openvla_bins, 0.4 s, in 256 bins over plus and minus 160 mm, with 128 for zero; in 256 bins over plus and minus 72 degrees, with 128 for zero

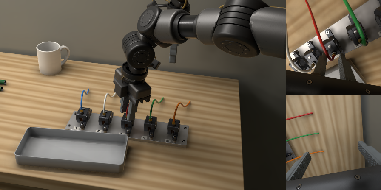R 101 -142 1310, -4 83 55, 17 -54 82, 110. L -43 48 1154, -15 77 62, 56 58 -59, 25. Camera 753, 4 -83 -55

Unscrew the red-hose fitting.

128 128 128 128 128 128 255 128 131 130 128 128 128 47
